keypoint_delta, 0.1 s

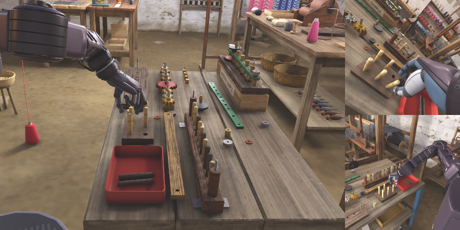R -103 378 810, 0 100 0, 100 0 6, 30, tips 13 18 105, 20 60 105, 6 61 105, -8 34 55, -18 33 50. Base. Camera 482, 2 43 90, 100 -5 0

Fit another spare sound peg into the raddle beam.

R501505499505501501494501500t500505500i500495500m500495500r500500500l500500500 B500500500
